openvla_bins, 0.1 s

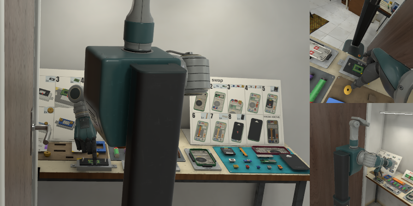R -219 185 1798, 13 91 40, 13 38 -92, 70, tips 15 -11 123, 15 105 124, 6 44 74, -10 41 66, -21 39 60. Base. Camera 768, 9 -95 -29

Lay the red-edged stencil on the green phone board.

125 125 133 127 134 132 143 128 132 128 128 125 127 128 128 128 128 128 128 128 128 128 128 128 128
